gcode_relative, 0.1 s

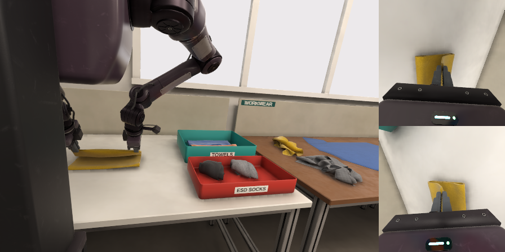R 402 -127 896, 55 -1 -84, -84 2 -55, 3. L 405 116 898, 55 -1 -83, 83 -1 55, 4. Base. Camera -341 -193 1191, 95 -21 -23, -20 -98 7

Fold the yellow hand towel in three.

T1 G91 G1 X-3.8 Y-0.1 Z-8.9 A0.0 B0.0 C0.0 S0.0
T2 G91 G1 X-3.5 Y0.0 Z-9.1 A0.2 B-0.5 C0.0 S0.0
